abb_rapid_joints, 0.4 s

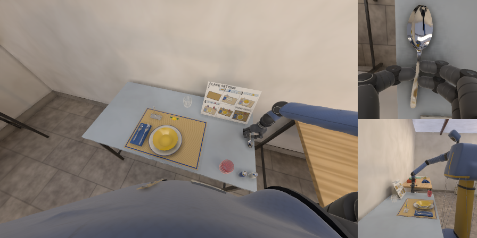R joints 69 66 -105 96 -56 -12 40, 611 -551 10, 1 0 -100, 22 98 0, 4, tips 0 -15 159, 15 12 160, -15 12 160. Torso joints 868. Base. Head 4 55. Camera 127 -4 913, 57 5 -82, 7 -100 -1
MoveAbsJ [68.8,66.4,-105.2,96.0,-55.7,-12.2,39.6], vmax, fine, tool0;
g_MoveTo 4.0;
Set_thumb [0.0,-14.7,158.5];
Set_index [15.2,11.7,160.3];
Set_middle [-15.2,11.8,159.8];
Set_torso [868.5];
Set_base [0.0,0.0,0.0];
Set_head [4.3,55.3];

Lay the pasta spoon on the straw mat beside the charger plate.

MoveAbsJ [70.6,67.6,-104.2,98.4,-59.0,-11.9,39.5], vmax, fine, tool0;
g_MoveTo 0.3;
Set_thumb [0.0,-12.4,157.2];
Set_index [15.2,9.2,159.0];
Set_middle [-15.2,10.6,159.2];
Set_base [0.0,-0.1,0.0];
Set_head [4.2,55.3];
